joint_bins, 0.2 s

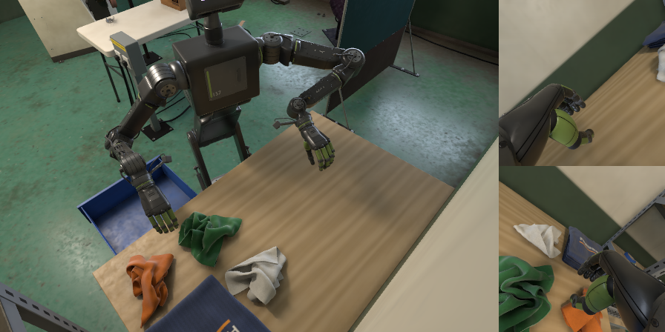R joints -12 46 22 123 51 -62 2, 436 -379 973, 28 4 -96, 95 14 29, 39, tips 15 20 124, 21 74 125, 4 75 125, -12 74 122, -28 76 110. L joints 79 55 -104 134 5 -78 97, 471 175 989, 43 0 -90, -90 -1 -43, 44, tips 15 -18 124, 21 -77 125, 4 -77 125, -13 -77 122, -28 -78 109. Torso joints 473. Base. Camera 1039 -347 1849, -60 26 -76, 45 89 -5

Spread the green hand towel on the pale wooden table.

137 133 121 120 138 127 124 89 128 129 128 128 127 128 128 127 128 128 128 128 128 128 128 124 106 134 124 136 107 138 104 128 127 128 128 129 128 128 129 128 128 128 128 128 128 128 128 128 128 128
